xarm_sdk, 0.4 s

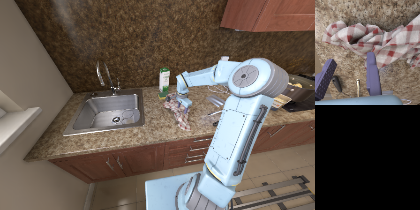R 522 -54 1030, 1 0 -100, 93 38 1, 55. Base. Head -9 41. Camera 23 172 1505, 74 -11 -66, -15 -99 0
arm.set_servo_cartesian([522.2, -53.9, 1029.8, 179.7, 0.0, 112.1])
arm.set_gripper_position(650)
base.move(0.0, 0.0, 0.0)
head.move(-8.6, 41.3)

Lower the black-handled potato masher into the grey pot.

arm.set_servo_cartesian([498.5, -150.9, 1028.7, 179.5, 0.1, 106.9])
base.move(0.0, -0.2, 0.0)
head.move(-8.7, 41.3)
